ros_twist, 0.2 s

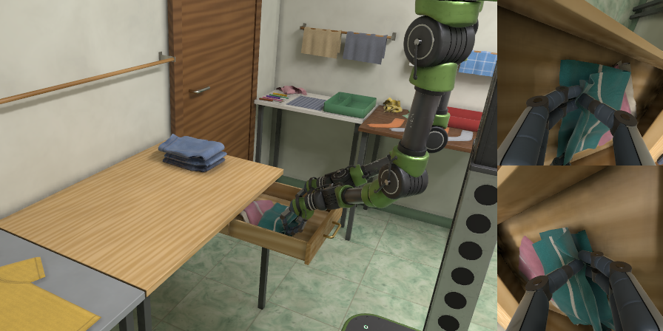R 492 -129 735, 43 0 -91, -89 17 -42, 0, tips 0 -4 143, 12 6 147, -12 6 147. L 477 49 739, 42 0 -91, 90 17 41, 0, tips 0 6 142, 12 -6 145, -12 -7 145. Base. Camera -7 1398 1631, 40 -82 -41, -89 -46 5

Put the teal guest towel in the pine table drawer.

right_twist: {linear: {x: -0.015, y: 0.002, z: -0.017}, angular: {x: 0.00, y: -0.09, z: 0.00}}
right_gripper: {position: 0.000}
right_thumb: {thumb_x: 0.000, thumb_y: 0.000, thumb_z: 0.000}
right_index: {index_x: 0.000, index_y: 0.000, index_z: 0.000}
right_middle: {middle_x: 0.000, middle_y: 0.000, middle_z: 0.000}
left_twist: {linear: {x: -0.023, y: -0.002, z: -0.013}, angular: {x: 0.00, y: -0.05, z: 0.00}}
left_gripper: {position: 0.000}
left_thumb: {thumb_x: 0.000, thumb_y: 0.000, thumb_z: 0.000}
left_index: {index_x: 0.000, index_y: 0.000, index_z: 0.000}
left_middle: {middle_x: 0.000, middle_y: 0.000, middle_z: 0.000}
cmd_vel: {linear: {x: 0.000, y: 0.000}, angular: {z: 0.00}}
